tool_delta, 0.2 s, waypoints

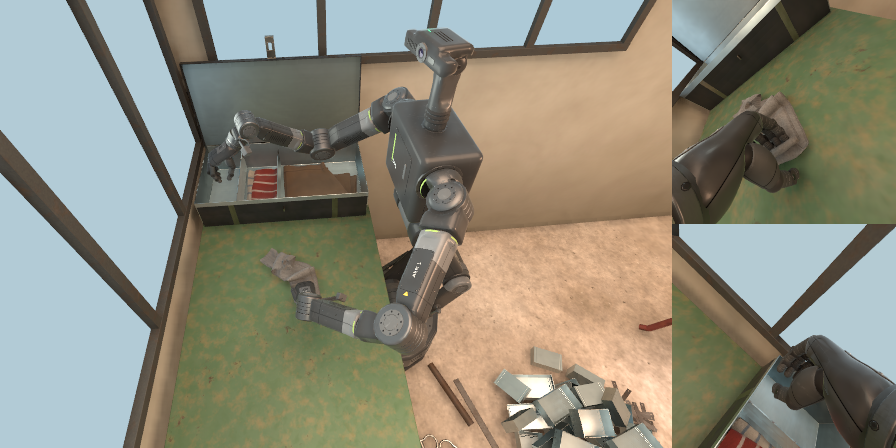R -396 869 935, -7 100 -2, -95 -7 -30, 17, tips 15 31 124, 21 63 125, 4 63 125, -13 63 122, -27 65 110. L -88 1116 579, 0 100 4, 24 4 -97, 43, tips 15 -17 124, 21 -76 126, 4 -75 124, -13 -77 122, -28 -79 109. Base. Camera 1933, 0 77 64, 100 0 0

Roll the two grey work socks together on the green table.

R500500500500500500499t500500500i500500500m500501500r500500500l500500500 L501500505499500500491t500495500i500506500m500503501r500505500l500507500 B500500500
